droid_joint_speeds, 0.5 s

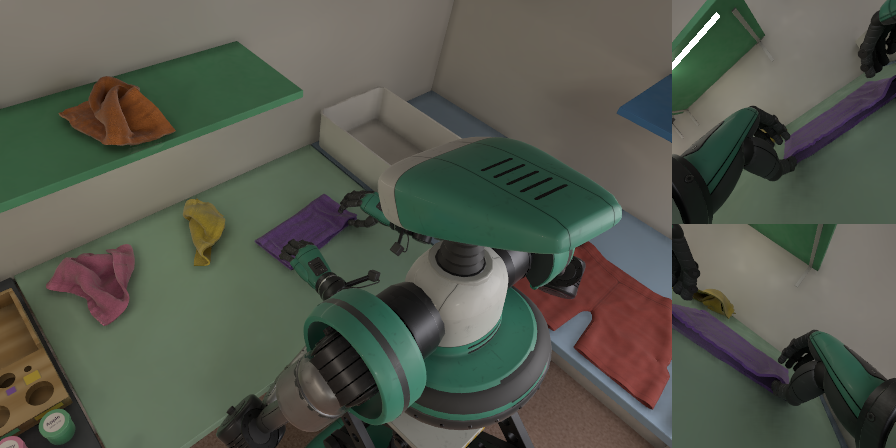R joints -14 41 -6 122 -6 -9 41, 492 -203 38, 66 24 -71, 67 22 71, 29, tips 15 25 124, 21 69 125, 4 69 125, -13 69 122, -28 71 110. L joints 28 29 -73 119 -53 -74 83, 453 -3 37, 70 -5 -71, -71 2 -70, 28, tips 15 -25 124, 21 -68 126, 4 -68 125, -13 -69 121, -27 -71 109. Torso joints 214. Base. Camera -160 515 1015, 48 -50 -72, -65 -76 9

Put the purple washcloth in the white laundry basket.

[-0.11, 0.00, 0.07, 0.06, 0.00, 0.02, 0.00, 0.67, 0.000, 0.000, 0.000, 0.000, 0.000, 0.000, 0.000, 0.000, 0.000, 0.000, 0.000, 0.000, 0.000, 0.000, 0.000, -0.04, 0.00, -0.02, 0.06, -0.04, -0.05, -0.04, 0.67, 0.000, 0.002, 0.000, 0.000, -0.003, 0.000, 0.000, -0.003, 0.000, 0.000, -0.004, 0.000, 0.000, 0.000, 0.000, 0.000, 0.000, 0.000, 0.000]
